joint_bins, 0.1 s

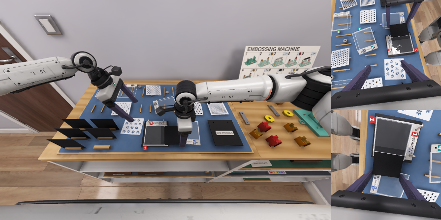R joints 87 24 -102 106 -97 82 -8, 400 -75 877, 1 -6 -100, 100 1 1, 99. L joints 91 49 -97 94 -71 67 -48, 494 158 947, 0 -41 -91, -100 -2 1, 112. Torso joints 393. Base. Head 0 50. Camera 147 0 1357, 64 0 -77, 0 -100 0

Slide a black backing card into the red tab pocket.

127 123 128 124 128 128 129 190 131 117 125 114 122 137 128 224 128 128 128 128 128 128
